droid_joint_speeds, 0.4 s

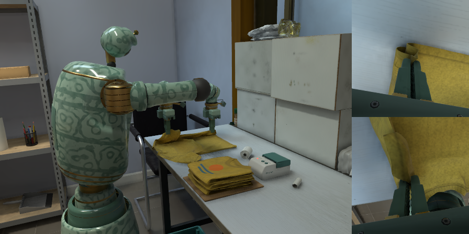R joints 105 2 -96 107 119 -100 135, 384 62 828, -1 1 -100, 0 -100 -1, 5. L joints 88 8 -70 55 105 -116 81, 644 82 789, 0 1 -100, -1 -100 -1, 3. Torso joints 195. Base. Camera -53 -1219 1228, 34 91 -24, 93 -37 -6

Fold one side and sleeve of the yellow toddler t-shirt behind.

[-0.01, 0.03, -0.01, 0.04, -0.02, 0.01, 0.02, 0.94, 0.01, -0.02, 0.00, -0.03, 0.00, 0.00, -0.01, 0.96, 0.000, 0.000, 0.000, 0.000]
